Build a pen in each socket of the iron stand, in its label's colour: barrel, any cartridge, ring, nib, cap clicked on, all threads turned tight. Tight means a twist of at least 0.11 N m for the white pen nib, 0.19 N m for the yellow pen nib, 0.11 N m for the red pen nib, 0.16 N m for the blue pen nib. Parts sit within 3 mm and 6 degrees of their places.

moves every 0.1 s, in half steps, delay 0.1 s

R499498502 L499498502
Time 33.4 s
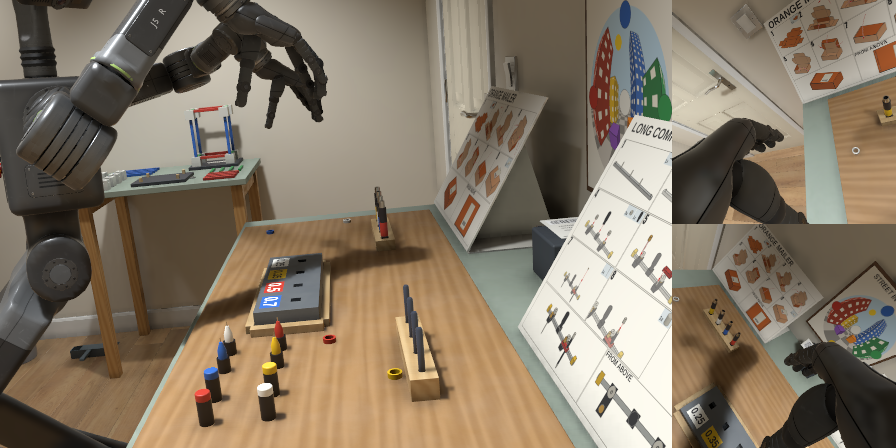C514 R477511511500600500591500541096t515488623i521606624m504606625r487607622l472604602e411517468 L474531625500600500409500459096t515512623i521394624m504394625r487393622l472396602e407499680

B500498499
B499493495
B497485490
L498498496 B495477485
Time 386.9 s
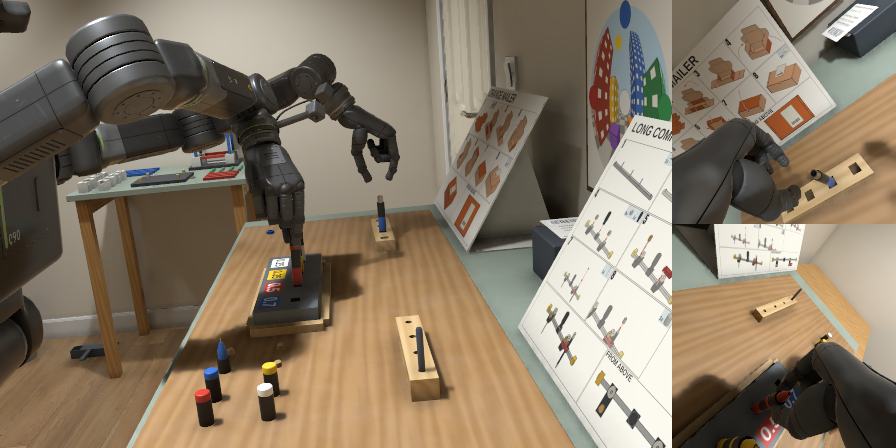C514 R477562492500600500534500406003t513534624i517558625m506545563r490542556l478542551e439497445 L515556572500600500400500500013t515473624i515433625m507457574r490460566l479461559e424528610

hold
R497498500501496496500t503505499i500495499
R494498501503492493500t499500500i500499500r500499500
R493498499508486483500t499499500i500501500
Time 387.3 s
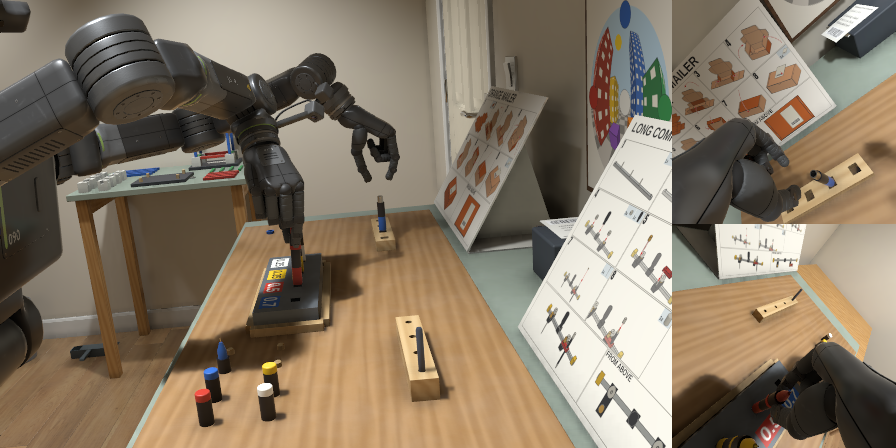C514 R477562492502600501536500407003t513534624i516559626m506545563r490543556l478542551e439497445 L515556572500600500400500500013t515473624i515433625m507457574r490460566l479461559e424528610

R493498497514478470500t500498500i500501499
R491500492522466456500t500497500i500501499
R490500490531456445500t500497500i500501500e479480408
R490502487541450443500t500497500i500502500e478502387
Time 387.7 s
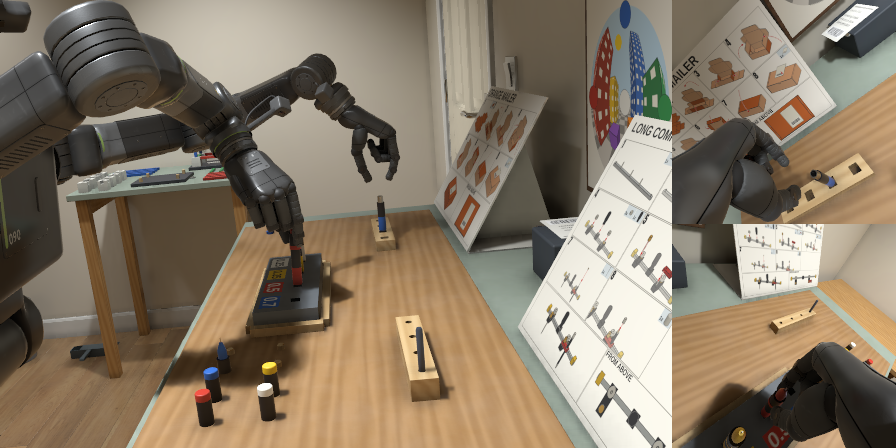C514 R477562492524596515552500415007t513531624i516562625m506545563r490542556l478542551e437494436 L515556572500600500400500500013t515473624i515433625m507457574r490460566l479461559e424528610

R491504485547448445500i500502500e476526376
R493510487553448450500t501498500m500500502r500499502l500499501e476564363
R495508491556450455500t502499500i499502500m500498506r500499506l501498505e471620351 Le500500500
R496508492560450461500m500499504r500499505l500499504e454674343
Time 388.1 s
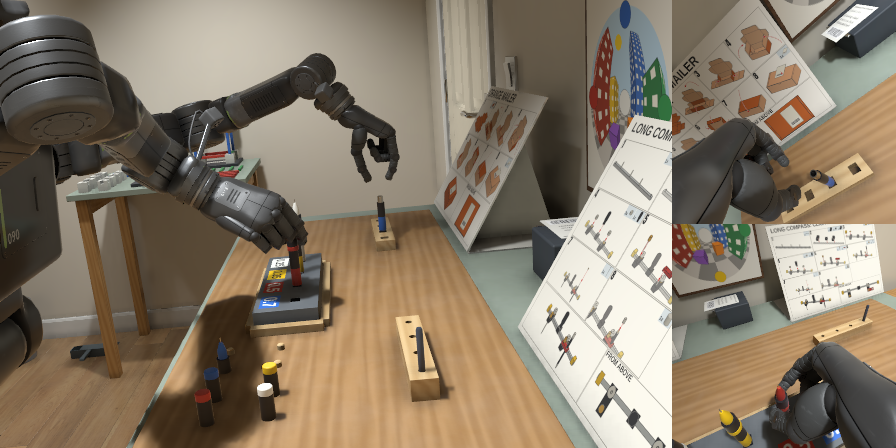C514 R477562491542571557580501439011t513529624i516564625m506545564r490541557l478541551e432498411 L515556572500600500400500500013t515473624i515433625m507457574r490460566l479461559e424528610

R501506486562454465500m500499507l501498504e431680362
R503506484555458470500r500500502l501498503e421650398
R502510488546464478500m500500505r500500502l501499503e427630434
R503508493537472486500r500500502e438622463
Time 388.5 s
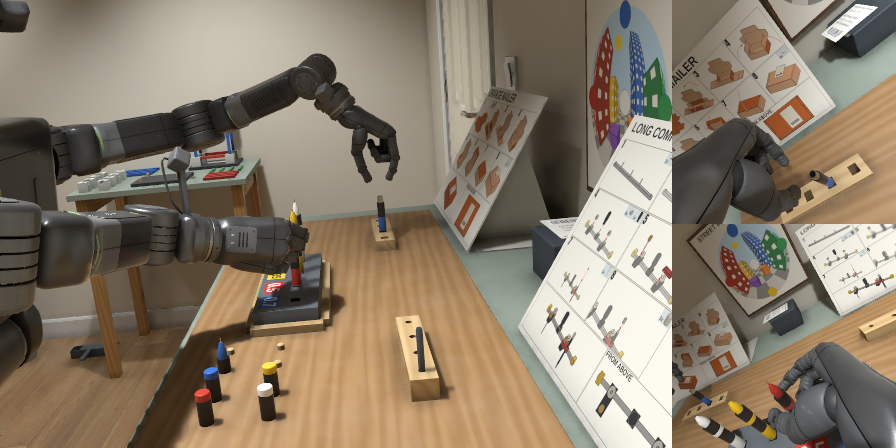C514 R476562491530532590595501468011t514528624i515565625m506543572r490540562l479538557e421530384 L515556572500600500400500500013t515473624i515433625m507457574r490460566l479461559e424528610

R505508494525484492500m500500502r500500502e455592482
R505504494r500500502l500500502e478546495
Rr500500502e494514501
hold
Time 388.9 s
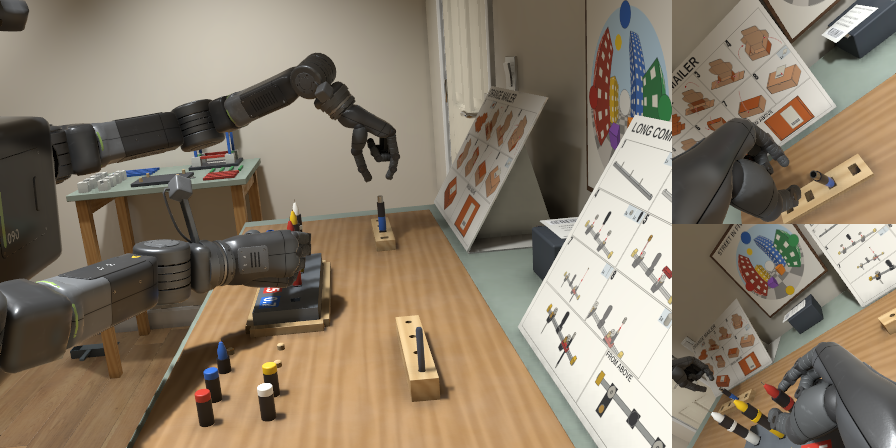C514 R476563490522518596598500478011t514528624i515565625m507543574r490540565l479539559e412547379 L515556572500600500400500500013t515473624i515433625m507457574r490460566l479461559e423528610

R500498500500500500500
hold
hold
R498498499
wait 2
R498498499
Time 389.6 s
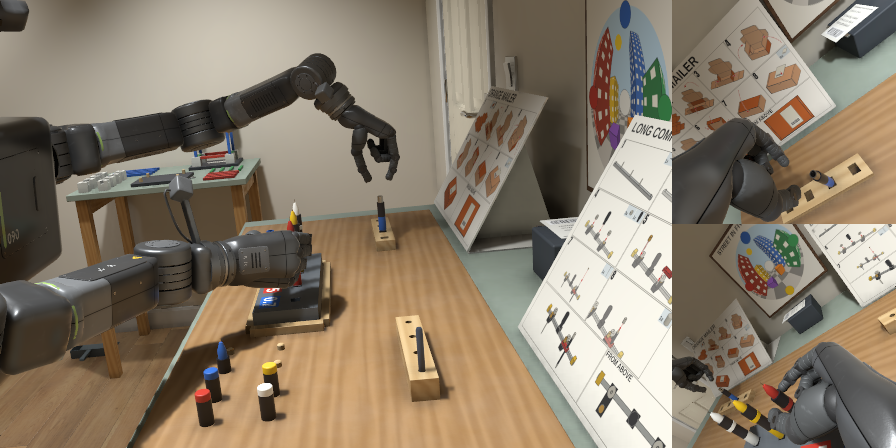C514 R477563490522518596598500478011t514528624i515565625m507543574r490540566l479539560e412548379 L515556572500600500400500500013t515473624i515433625m507457574r490460566l479461559e424528610

R498496496
Re496508499
hold
hold
hold
